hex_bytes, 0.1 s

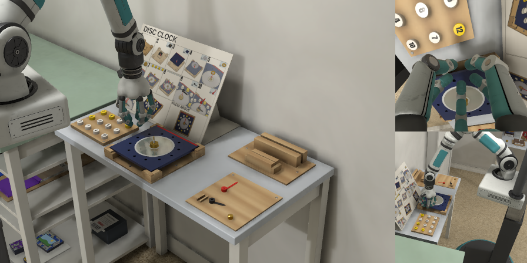R -204 851 1580, 1 100 0, 90 -1 -43, 31, tips 0 -24 147, 23 -8 146, 14 19 146, -13 19 147, -23 -7 146. Base. Camera 923, -1 49 87, 100 1 0

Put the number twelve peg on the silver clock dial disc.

8A575F84F8167F765DCD2800800800800800800800800800800800800800800800800800800
